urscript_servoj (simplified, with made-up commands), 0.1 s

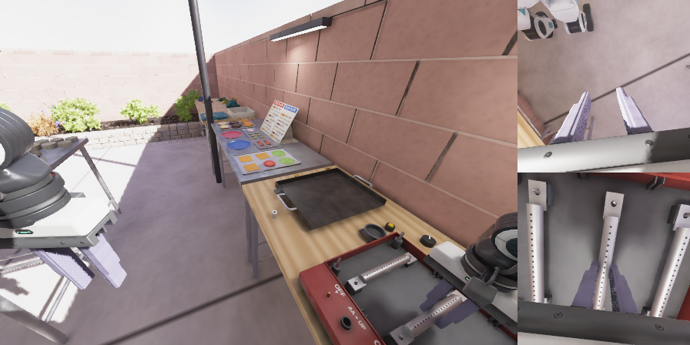R joints 97 93 -107 126 -96 83 -75, 311 -404 910, 0 0 -100, 95 32 0, 21. L joints 115 68 -94 129 -71 99 -118, 330 271 1064, 0 0 -100, 0 100 0, 47. Torso joints 391. Base. Camera 160 -3 1383, 85 -3 -52, -3 -100 0
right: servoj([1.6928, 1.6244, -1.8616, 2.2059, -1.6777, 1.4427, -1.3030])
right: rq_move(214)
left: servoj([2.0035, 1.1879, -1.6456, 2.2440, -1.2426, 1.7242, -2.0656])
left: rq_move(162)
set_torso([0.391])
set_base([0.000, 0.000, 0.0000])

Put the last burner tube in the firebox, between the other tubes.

right: servoj([1.6823, 1.6217, -1.8684, 2.2038, -1.6876, 1.4283, -1.3008])
right: rq_move(255)
set_base([0.000, 0.000, -0.0006])
